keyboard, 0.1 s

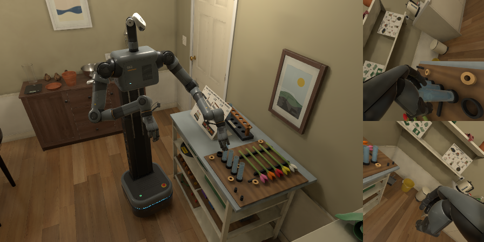R -160 892 1140, -1 100 1, 41 1 -91, 25, tips 17 26 123, 25 67 125, 6 68 125, -13 40 67. L 297 1042 1237, 42 91 -5, 13 0 99, 43, tips 17 -18 123, 26 -76 125, 6 -77 125, -13 -40 67. Base. Camera 1186, 0 56 83, 100 0 0

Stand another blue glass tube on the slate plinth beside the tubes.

L> x18 thumb 0 -5 0 index 0 6 0 middle 0 5 0
